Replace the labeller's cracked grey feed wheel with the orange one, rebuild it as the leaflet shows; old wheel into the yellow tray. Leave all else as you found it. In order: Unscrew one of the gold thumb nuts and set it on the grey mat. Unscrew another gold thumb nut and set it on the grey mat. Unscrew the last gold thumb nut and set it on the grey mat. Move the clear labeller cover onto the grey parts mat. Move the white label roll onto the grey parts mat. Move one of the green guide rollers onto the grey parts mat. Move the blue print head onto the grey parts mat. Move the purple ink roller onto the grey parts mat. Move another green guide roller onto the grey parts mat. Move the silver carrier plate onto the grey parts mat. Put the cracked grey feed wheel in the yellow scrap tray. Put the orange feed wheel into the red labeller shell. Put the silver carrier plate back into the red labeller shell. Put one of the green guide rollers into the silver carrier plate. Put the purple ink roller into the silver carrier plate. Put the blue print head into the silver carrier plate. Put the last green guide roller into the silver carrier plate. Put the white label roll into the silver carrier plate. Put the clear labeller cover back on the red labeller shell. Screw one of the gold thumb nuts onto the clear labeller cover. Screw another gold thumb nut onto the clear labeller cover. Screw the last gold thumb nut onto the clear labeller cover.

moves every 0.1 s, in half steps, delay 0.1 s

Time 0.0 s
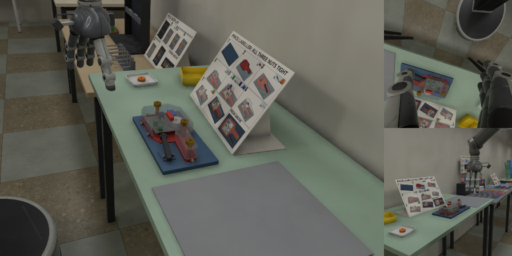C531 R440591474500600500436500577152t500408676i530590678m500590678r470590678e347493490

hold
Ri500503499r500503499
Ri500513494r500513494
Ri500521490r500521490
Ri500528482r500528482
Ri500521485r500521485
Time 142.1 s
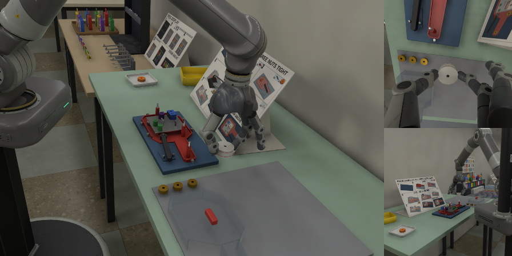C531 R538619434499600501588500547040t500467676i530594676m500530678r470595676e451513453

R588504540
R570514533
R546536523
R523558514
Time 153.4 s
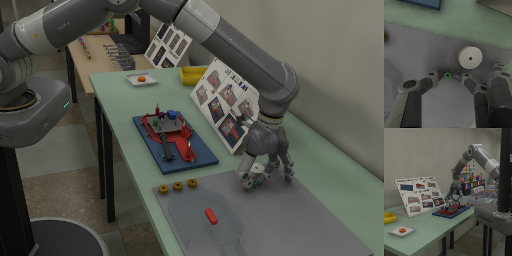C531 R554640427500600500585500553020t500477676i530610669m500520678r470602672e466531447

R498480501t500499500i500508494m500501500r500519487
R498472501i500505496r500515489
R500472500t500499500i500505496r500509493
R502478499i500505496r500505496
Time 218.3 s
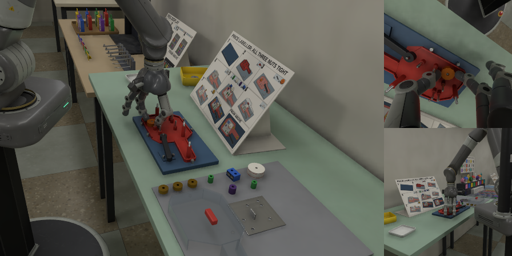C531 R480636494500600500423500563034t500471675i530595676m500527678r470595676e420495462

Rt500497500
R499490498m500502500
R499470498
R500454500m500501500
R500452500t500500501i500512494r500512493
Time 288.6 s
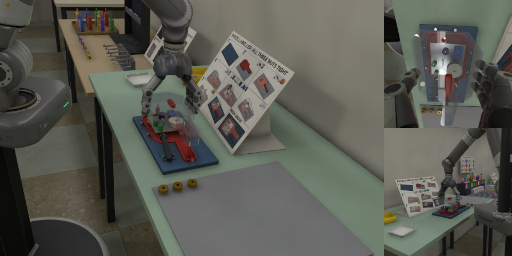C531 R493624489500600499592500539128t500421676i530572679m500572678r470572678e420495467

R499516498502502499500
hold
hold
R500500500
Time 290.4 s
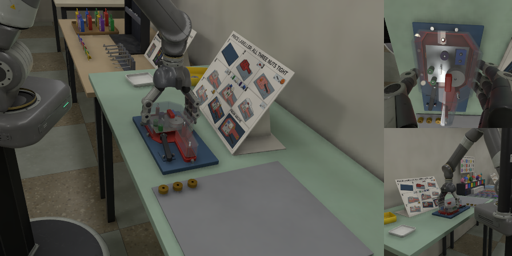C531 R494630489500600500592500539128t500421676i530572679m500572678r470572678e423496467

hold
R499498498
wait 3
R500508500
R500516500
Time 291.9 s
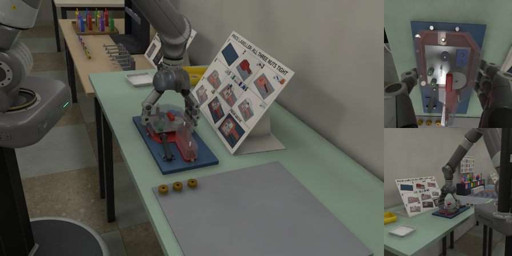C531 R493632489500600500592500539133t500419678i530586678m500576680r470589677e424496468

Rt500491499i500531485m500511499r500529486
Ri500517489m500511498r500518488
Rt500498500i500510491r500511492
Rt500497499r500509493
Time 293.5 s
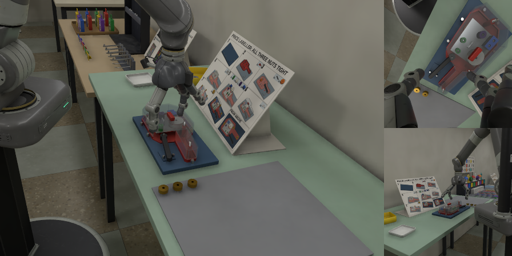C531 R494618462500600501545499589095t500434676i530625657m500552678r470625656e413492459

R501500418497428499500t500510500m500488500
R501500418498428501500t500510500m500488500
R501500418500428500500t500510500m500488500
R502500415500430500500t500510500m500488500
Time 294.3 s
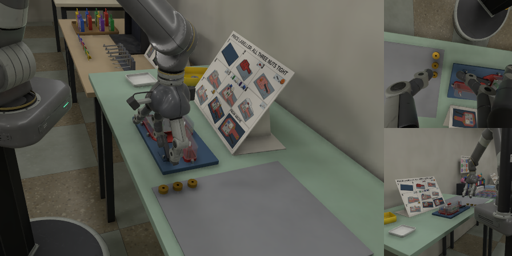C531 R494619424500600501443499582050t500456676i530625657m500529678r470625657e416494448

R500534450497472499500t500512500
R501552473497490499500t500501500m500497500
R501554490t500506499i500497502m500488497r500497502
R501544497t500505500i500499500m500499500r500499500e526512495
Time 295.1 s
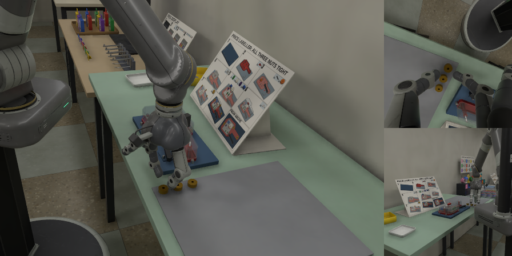C531 R494632417500600500433500574032t500469675i530622659m500525677r470622659e425498443

R500502500r500502498
R498518501i500503497r500503497
R498534501i500503497r500503497
R500536500i500503497
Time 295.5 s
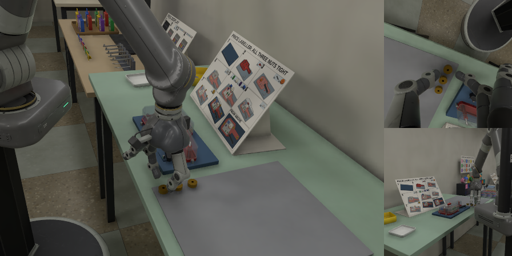C531 R494636417500600500433500574035t500470676i530619662m500528678r470619662e427499442

R500528500i500506495r500503497
R500516500r500506494
hold
hold
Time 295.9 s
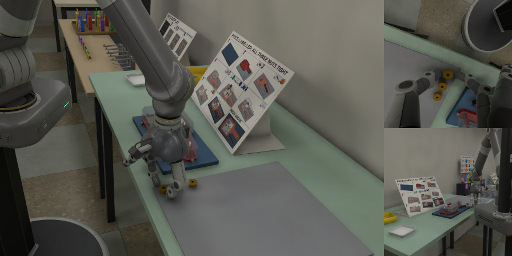C531 R494640417500600500433500574035t500470676i530623658m500528678r470618662e429500441

hold
Rt500505500m500492500
Rm500491500r500506495
Rt500505500m500496500
Rt500505500m500496500
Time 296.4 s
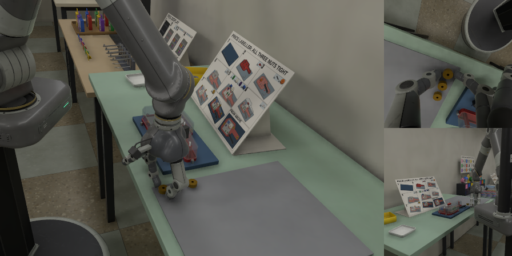C531 R494640417500600500433500574025t500473676i530624657m500522678r470621661e429500441

Rt500505500
Rt500502499m500497499
Rt500504498i500498502m500492497r500498502
R500500500t500507497i500493506m500486495r500493506
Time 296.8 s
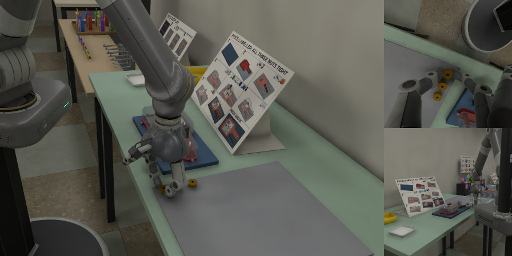C531 R494640417500600500433500574022t500476676i530624657m500521678r470625657e429500441

R500488500t500509497i500490508m500486495r500490508
R500468500t500509497i500491507m500486495r500491507
R500446500i500492506r500492506
R500426500i500492505r500492505
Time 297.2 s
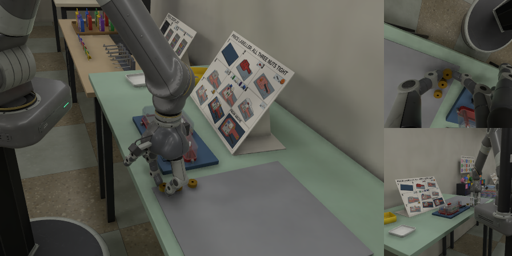C531 R494635417500600500433500574020t500476675i530615665m500519677r470615665e425498442

R503424508500498500500i500492505r500492505
R510436522501496502500i500492505r500492505
R520458542501490502500t500509497i500492505r500492505
R528480561500484500500i500492505r500492505
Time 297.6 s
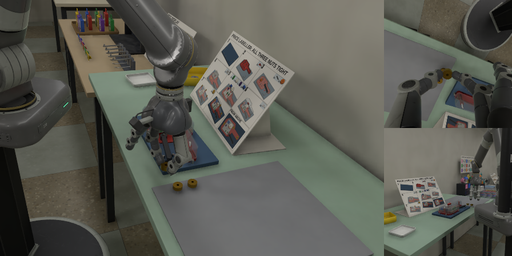C531 R496620420500600500431500573020t500476675i530606671m500519677r470606671e418495447

R534494581500476500500
R541498600500468500500
R543502599500466500500
R537502581500468500500
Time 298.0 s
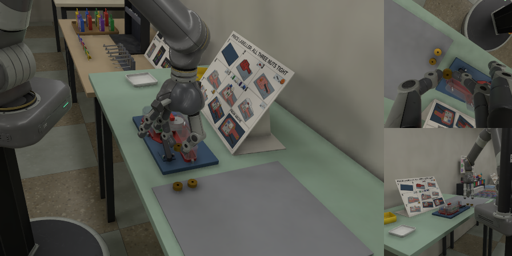C531 R504618439500600500418500557020t500476675i530599675m500519677r470599675e422496450

R526506557502474499500
R516516540503484501500
R511516524502492499500
R504508509
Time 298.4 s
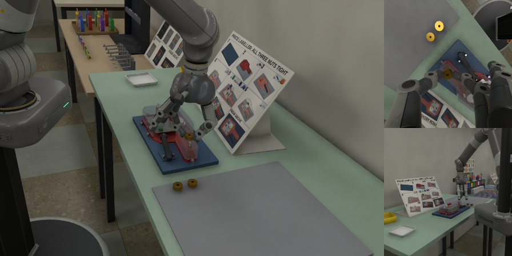C531 R509621451500600500409500542020t500476675i530599675m500519677r470599675e427498451

R498502501500500500500
hold
hold
R500498500
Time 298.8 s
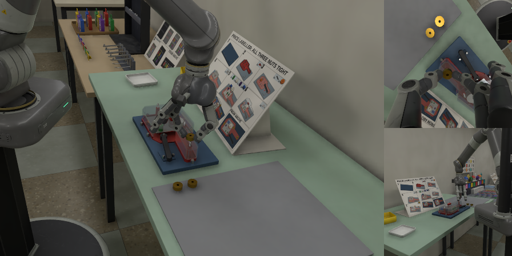C531 R510622452500600500409500542020t500476675i530599675m500519677r470599675e427498451

Ri500502498r500503498
Ri500507496r500507496
hold
Ri500507496r500506496
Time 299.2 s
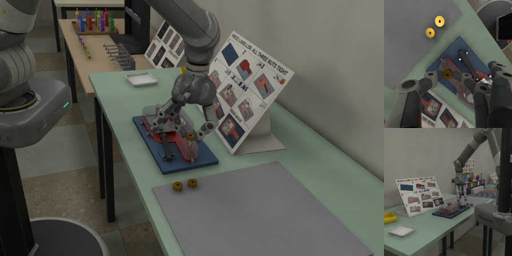C531 R510621452500600500409500542020t500476675i530602673m500519677r470603673e427498451

Ri500506496r500506496
Ri500506496r500506496
Ri500506496r500506496
Ri500506496r500506496
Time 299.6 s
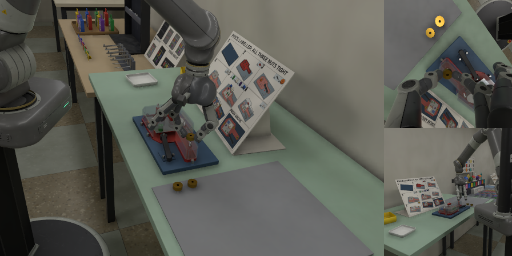C531 R510621452500600500409500542020t500476675i530610668m500519677r470610668e427498451

hold
hold
Ri500513490r500512490
Rr500512490
hold
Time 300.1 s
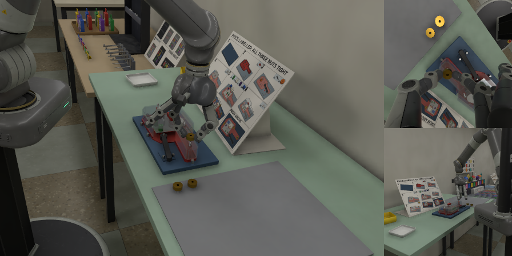C531 R510621452500600500409500542020t500476675i530622659m500519677r470622659e427498451

hold
R500506500
R503512501
R501516502
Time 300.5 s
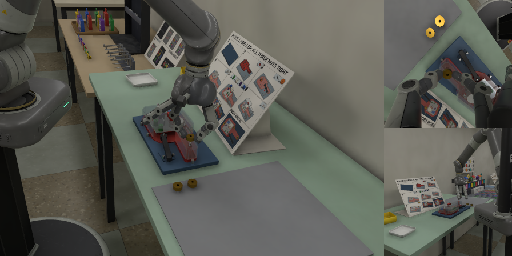C531 R510623452500600500409500542020t500476675i530626656m500519677r470626656e428498451

R500518500
R500512500
hold
hold
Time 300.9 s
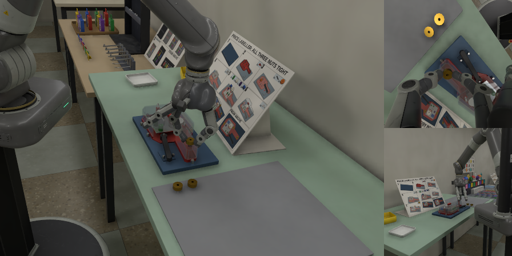C531 R510625452500600500409500542020t500476675i530626656m500519677r470626656e429499451

hold
R500500500500542500500
R500500500500586500500
R501500502500600500500
R501500502500600500500
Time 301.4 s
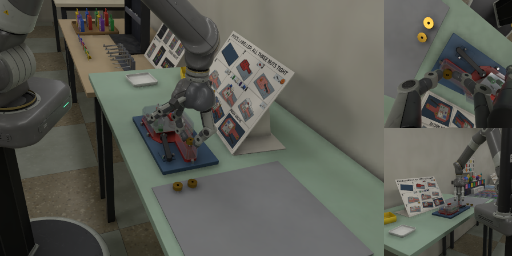C531 R510625452500600500435500576020t500476675i530626656m500519677r470626656e429499453

R500500500500600500500e502498525
R500500500500600500500
R501500502500598500500
R502500499500598500500
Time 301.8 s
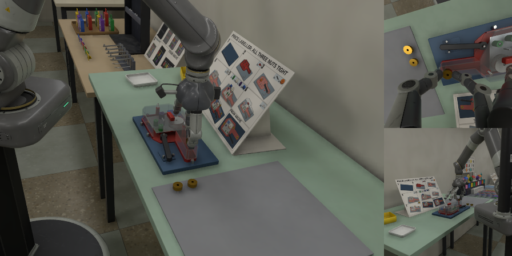C531 R510625452500600500507500600020t500476675i530626656m500519677r470626656e430499458

R502500499500598500500
R502500499500600500500
R502500499500602500500
R500500500500604500500
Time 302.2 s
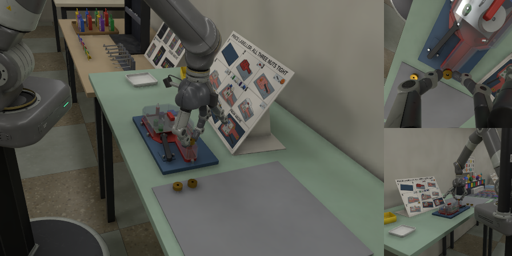C531 R510625452500600500575500566020t500476675i530626656m500519677r470626656e430499462

R500500500500604500500
R502500499500602500500
R502500499500604500500
R500500500500604500500
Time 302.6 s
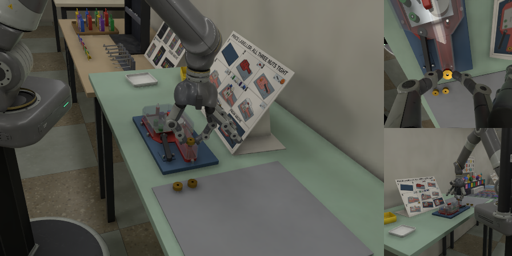C531 R511625452500600500600500491020t500476675i530626656m500519677r470626656e431499466

R499500498500604500500e503504529
R499500498500604500500
R499500498500604500500
R499500498500604500500
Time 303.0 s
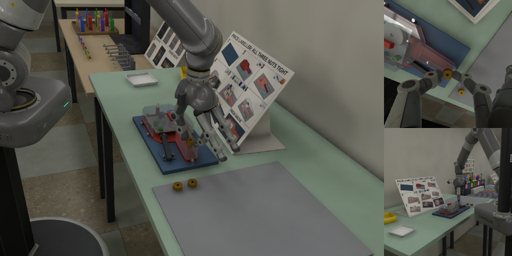C531 R511625452500600500561500421020t500476675i530626656m500519677r470626656e431500472

R499500498500604500500
R499500498500606500500
R500500500500608500500
R500500500500610500500
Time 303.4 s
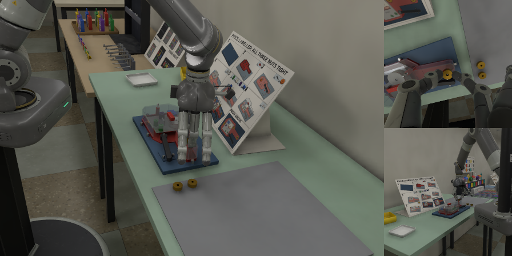C531 R510625451500600500483500401020t500476675i530626656m500519677r470626656e432502478

R498500501500610500500
R498500501500608500500
R500500500500608500500e507522551
R500500500498612501500
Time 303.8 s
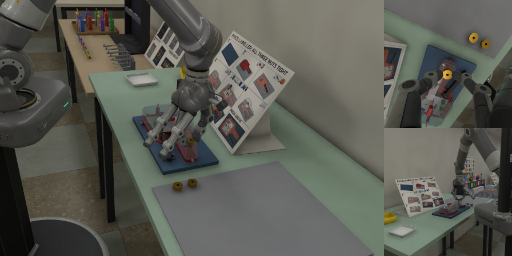C531 R510625451501600500414501448020t500476675i530626656m500519677r470626656e433505487

R498500501498614501500
R500500500500614500500
R500500500500614500500
R501500502500612500500
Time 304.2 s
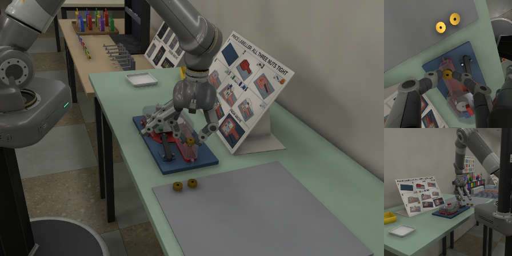C531 R510625452500600500406500534020t500476675i530626655m500519677r470626656e436513501

R501500502500586500500
R500500500500540500500
hold
hold
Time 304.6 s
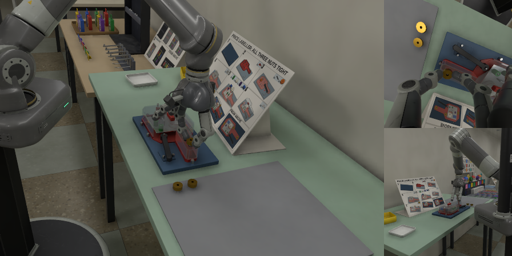C531 R510625452500600500435501576020t500476675i530626655m500519677r470626656e437518507

hold
Rt500504499m500493498
R499500498500498500500t500501500m500499500e502504503
R499500498500494500500t500498500m500501500e502504503
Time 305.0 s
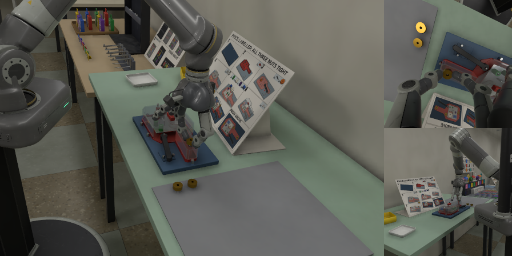C531 R510625452500600500434500575021t500476676i530626655m500520678r470626656e437518507

R500500500500490500500t500497500m500503500
R500500500500478500500t500496500m500504500
R500500500500460500500t500495500m500506500
R499496498500428500500i500499501r500499501
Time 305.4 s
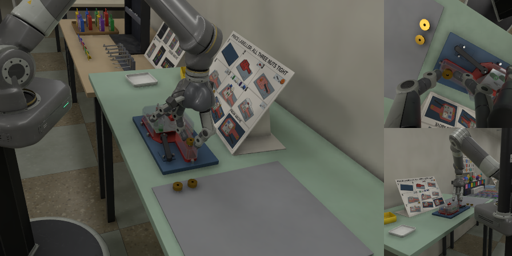C531 R510625452500600500421500562028t500472676i530626655m500524678r470626656e437516505

R499494498500400500500t500498500m500504500
R500494500500390500500t500499500
R501498502500388500500
R500500500500388500500
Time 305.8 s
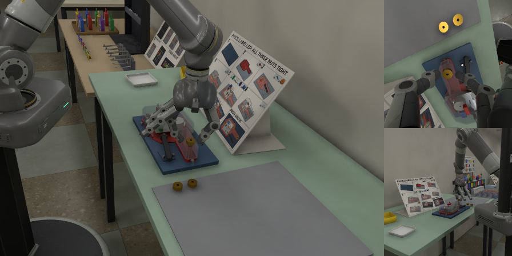C531 R510625452500600500401500484034t500470676i530625656m500528678r470625656e434507493

R499498498500388500500
R500498500500388500500
R500500500500390500500
R500500500500392500500
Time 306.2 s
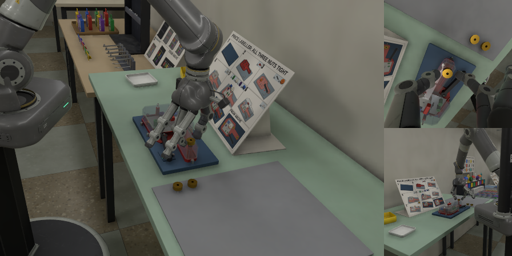C531 R510625452500600500449500414034t500470676i530625656m500528678r470625656e432503482

R500500500500392500500
R500500500500394500500
R500498500500394500500
R499498498500396500500
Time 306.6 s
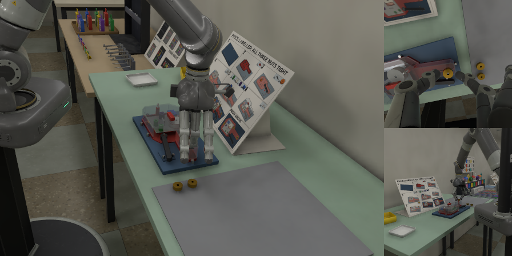C531 R510625452500600500530499405034t500470676i530625656m500528678r470625656e431500474

R499500498500398500500
R500500500501398502500
R500500500501398502500
R500500500500398500500
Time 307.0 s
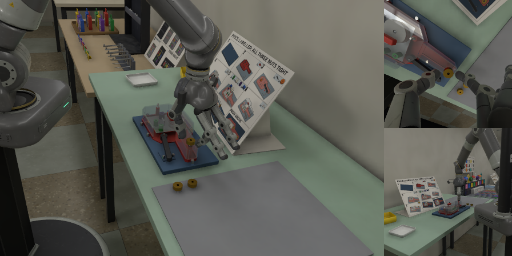C531 R510624452500600500590500456035t500470676i530625656m500528678r470625656e430499468

R497500499500398500500
R500500500500398500500
R500500500500398500500
R500500500500400500500
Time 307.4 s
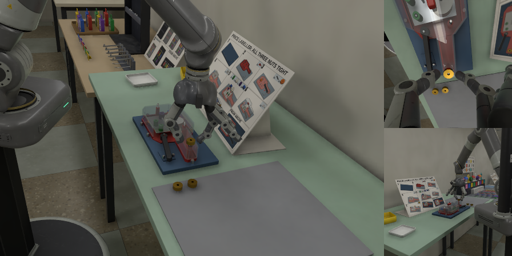C531 R510625452500600500594500534035t500470676i530625656m500528678r470625656e430499463

R500500500500400500500
R500500500500398500500e500500488
R500500500500398500500
R500500500500398500500
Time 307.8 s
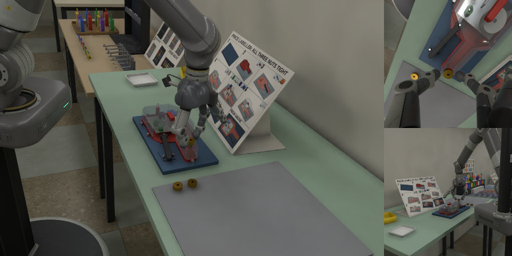C531 R510625452501600500541500591035t500470676i530625656m500528678r470625656e429499460

R501500497500400500500
R501500497500400500500
R500498500500398500500
R500500500500398500500
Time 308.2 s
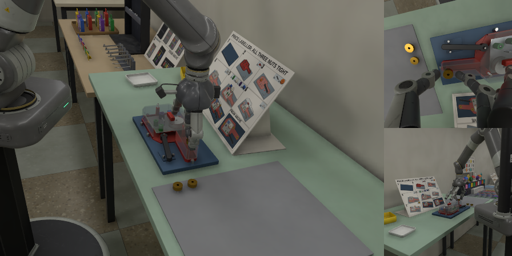C531 R510624452501600500464500593035t500470676i530625656m500528678r470625656e429498455

R500500500500408500500
R500500500500436500500
R500500500500462500500
R500500500500472500500
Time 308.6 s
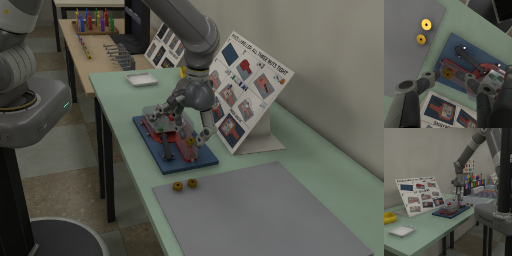C531 R510624452501600500422500562035t500470676i530625656m500528678r470625656e429499453

R500500500500472500500
R500500500500472500500
R500500500500472500500
R498502501500472500500
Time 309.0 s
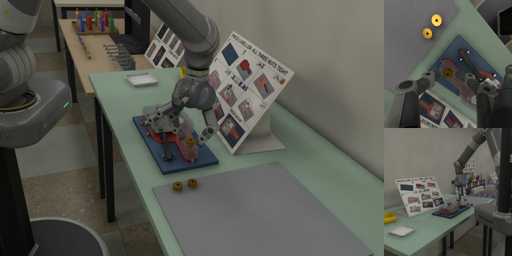C531 R510624452500600500410500543035t500470676i530625656m500528678r470625656e429499451

R500500500500478500500e501502480
hold
hold
R499500503500500500500
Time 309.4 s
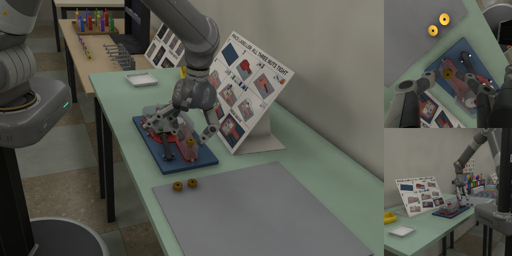C531 R510625452500600500406500534035t500470676i530625656m500528678r470625656e429499449

hold
hold
R500502500t500504500m500496500
R501504502t500505500m500495500
hold
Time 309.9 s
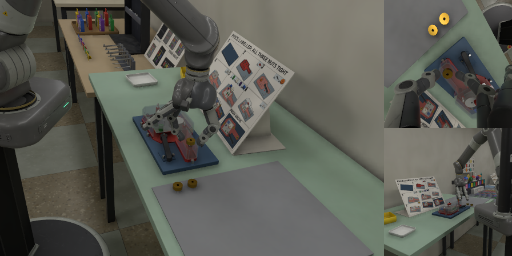C531 R510625452500600500406500534032t500471676i530625656m500526678r470625656e429499449

R502502499t500505500m500495500
Rt500505500m500495500
Rt500501500m500499500
Rt500503499i500498502m500495498r500498502
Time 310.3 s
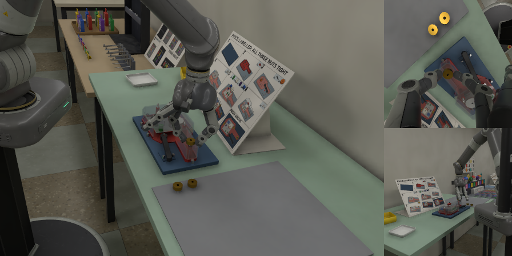C531 R510625452500600500406500534023t500476676i530625656m500522678r470625656e430499449

Rt500506498i500493506m500490496r500494505
Rt500508497m500487495r500492506
Ri500492506r500492506
Rt500508497i500492506m500487496r500492506
Ri500492506r500492506
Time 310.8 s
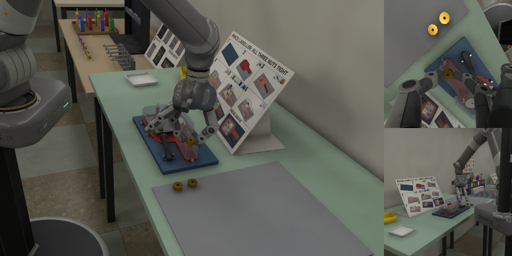C531 R510625452500600500406500534020t500477675i530617663m500521677r470617663e430499449

Ri500505496r500505496
Ri500506496r500506496
Ri500506496r500506496
Ri500505496r500505496
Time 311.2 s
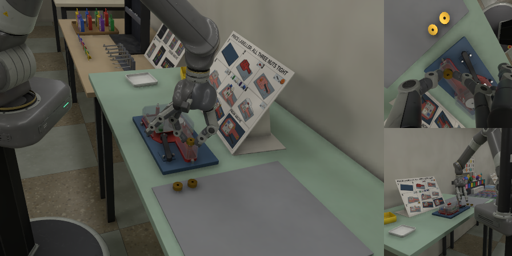C531 R510625452500600500406500534020t500477675i530619662m500520678r470619662e430499449

Ri500502498r500502498
Ri500502498
Ri500502498r500503497
hold
